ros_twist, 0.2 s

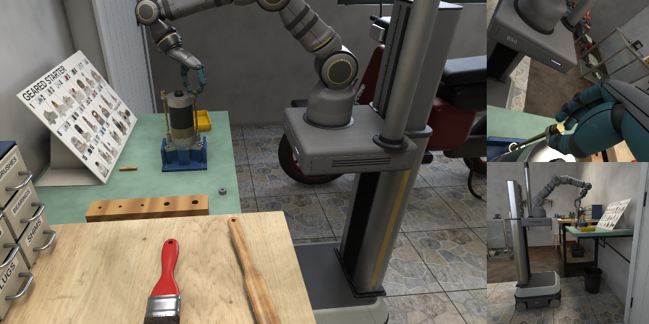R 453 2 1047, 0 1 -100, -83 55 0, 15, tips 12 25 105, 20 53 105, 5 52 105. Base. Camera 406 919 1379, -8 -84 -53, -100 10 0

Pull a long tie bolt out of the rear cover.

twist: {linear: {x: 0.003, y: 0.001, z: 0.051}, angular: {x: 0.00, y: 0.00, z: -1.25}}
gripper: {position: 0.017}
thumb: {thumb_x: 0.004, thumb_y: -0.010, thumb_z: -0.001}
index: {index_x: 0.000, index_y: 0.010, index_z: 0.000}
middle: {middle_x: 0.000, middle_y: 0.014, middle_z: 0.005}
cmd_vel: {linear: {x: 0.000, y: 0.000}, angular: {z: 0.00}}
